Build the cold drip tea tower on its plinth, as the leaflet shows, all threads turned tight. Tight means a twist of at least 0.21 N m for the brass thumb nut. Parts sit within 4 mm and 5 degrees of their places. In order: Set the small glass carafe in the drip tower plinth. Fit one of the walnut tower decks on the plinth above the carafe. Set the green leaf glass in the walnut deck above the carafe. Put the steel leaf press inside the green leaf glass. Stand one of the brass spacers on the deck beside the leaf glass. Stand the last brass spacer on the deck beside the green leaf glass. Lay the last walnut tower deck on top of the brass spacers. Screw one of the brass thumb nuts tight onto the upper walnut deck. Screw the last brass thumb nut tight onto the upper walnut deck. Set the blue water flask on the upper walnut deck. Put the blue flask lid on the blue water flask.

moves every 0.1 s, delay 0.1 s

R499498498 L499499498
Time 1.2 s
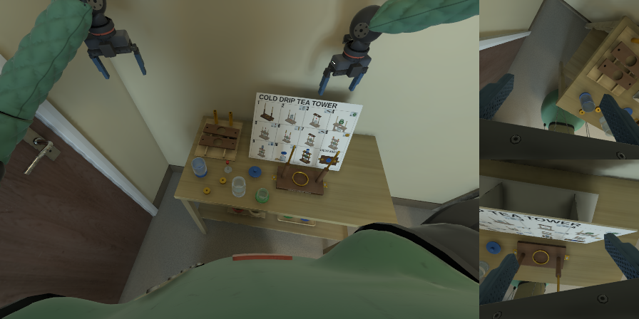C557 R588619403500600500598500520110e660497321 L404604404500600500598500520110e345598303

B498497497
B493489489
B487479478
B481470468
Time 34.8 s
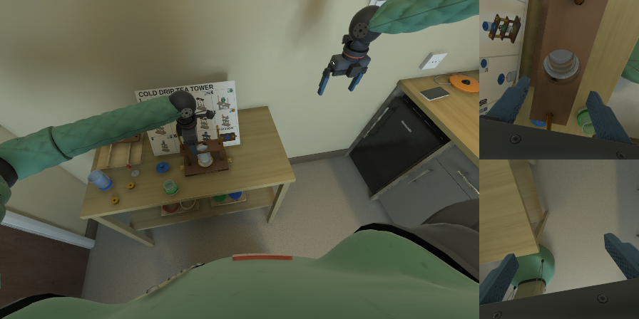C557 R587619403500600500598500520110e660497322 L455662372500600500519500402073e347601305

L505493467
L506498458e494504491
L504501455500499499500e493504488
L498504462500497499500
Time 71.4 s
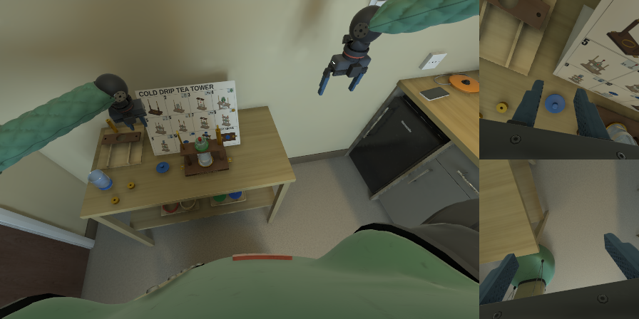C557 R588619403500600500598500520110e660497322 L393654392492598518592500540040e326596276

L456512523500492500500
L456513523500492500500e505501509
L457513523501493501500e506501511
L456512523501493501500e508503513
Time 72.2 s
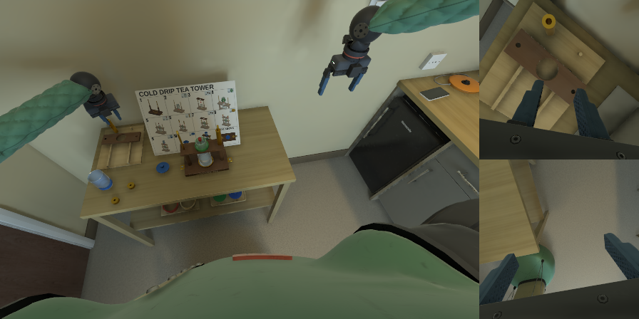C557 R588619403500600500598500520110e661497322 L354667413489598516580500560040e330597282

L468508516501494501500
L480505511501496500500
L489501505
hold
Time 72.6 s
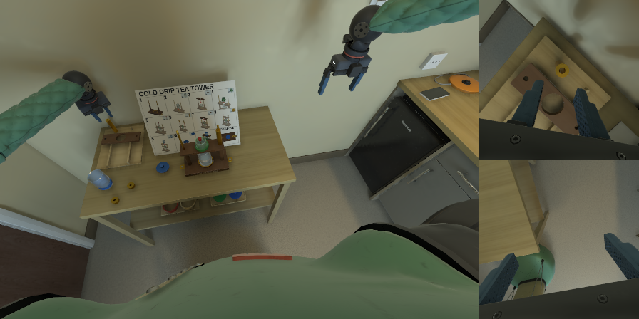C557 R588619403500600500598500520110e661497321 L342671420487598515575499566040e333598286

hold
hold
hold
hold
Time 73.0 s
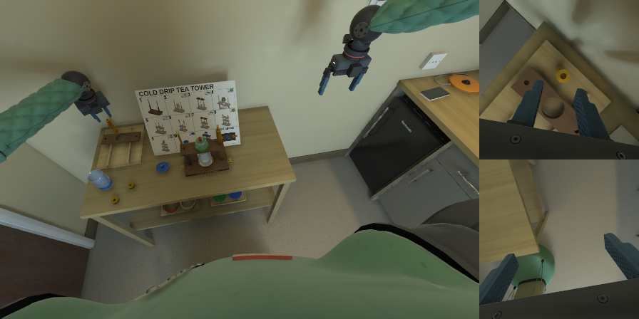C557 R588619403500600500598500520110e661497321 L341671420487598516575499566040e333598286

L501499500
L501499500
hold
hold
L499508501499500500500
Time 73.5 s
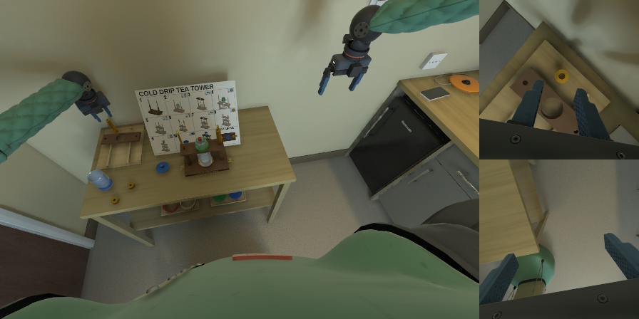C557 R588619403500600500598500520110e661497321 L342671420487598516575499566040e333598286

L498518504
L498527505
L496530504500499501500
L497525503e515509515
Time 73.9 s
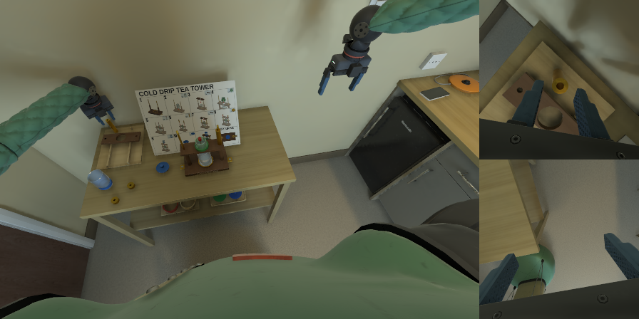C557 R588619403500600500598500520110e661497321 L341682422487598514575501566040e337603290

L498514501
L498505500
L499503499
hold
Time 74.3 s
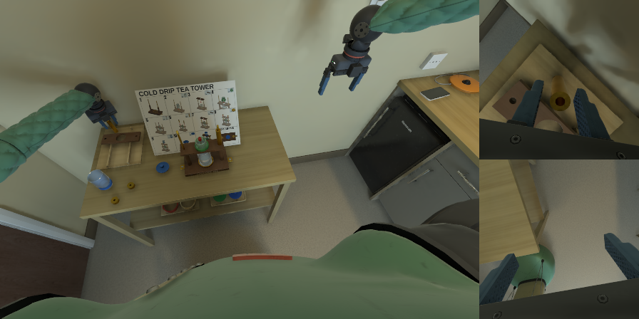C557 R588619403500600500598500520110e661497321 L340687423486598514575501566040e339603291

L500499499
L500499499500500500460
hold
hold
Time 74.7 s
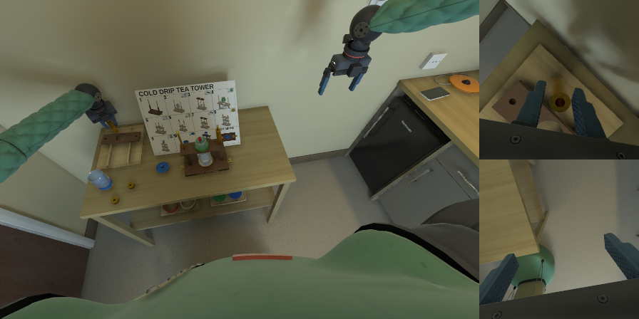C557 R588619403500600500598500520110e661497321 L340687423486598514575501566019e339603291

hold
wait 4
L499498498
hold
hold
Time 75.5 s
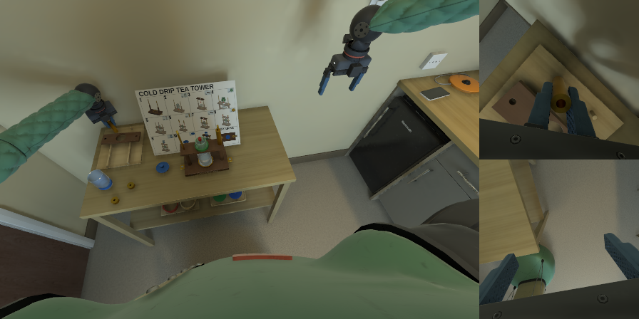C557 R588619403500600500598500520110e661497321 L340687423486598514575501566019e339603291

hold
L500487499
L500474499
L500463499
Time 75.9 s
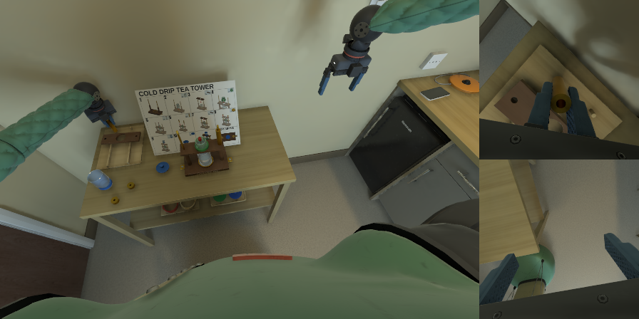C557 R588619403500600500598500520110e661497321 L340682423486598515575501566019e337602290

L501458498
L504455497
L510459494500501499500e496487502
L519468489500504500500e495489499
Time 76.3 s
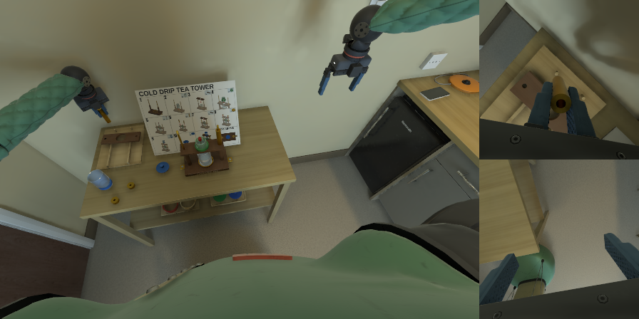C557 R588619403500600500598500520110e661497321 L342665422487598515575500566019e333595288

L529473485500508500500
L537476480500510500500
L542478478500510500500
L545479477500510499500
